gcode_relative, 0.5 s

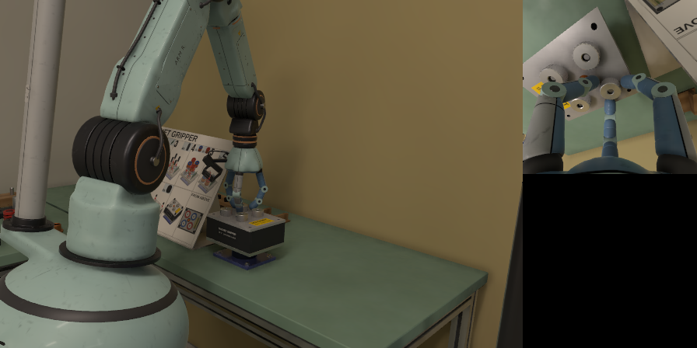R 390 129 121, 1 0 -100, 87 50 1, 34, tips 0 -25 146, 22 13 146, -21 13 146. Base. Camera -478 -728 472, 72 66 -22, 68 -73 5

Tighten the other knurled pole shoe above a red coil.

G91 G1 X0.1 Y0.2 Z7.1 A0.0 B0.0 C0.0 S39.1
M100 (thumb) 0.0 -0.7 0.9
